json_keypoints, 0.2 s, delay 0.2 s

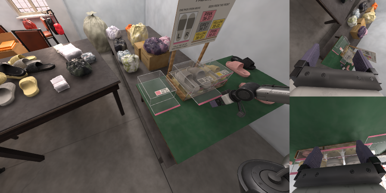R 244 -653 126, 33 -8 -94, 23 97 0, 94. L 505 168 654, 55 -33 -76, 30 -77 56, 94. Base. Head -36 52. Camera 221 -44 662, 50 -36 -79, -59 -81 0
{"right": {"points": [204.4, -643.7, 239.1, 231.1, -708.5, 126.2, 257.7, -597.7, 126.5]}, "left": {"points": [438.2, 208.2, 745.7, 522.1, 124.2, 686.0, 487.4, 212.2, 622.3]}, "base": [0.0, 0.0, 0.000], "head": [-0.628, 0.906]}

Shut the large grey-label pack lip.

{"right": {"points": [205.1, -644.0, 231.3, 231.8, -708.7, 118.4, 258.5, -597.9, 118.7]}, "base": [-0.1, -0.3, 0.000], "head": [-0.628, 0.909]}
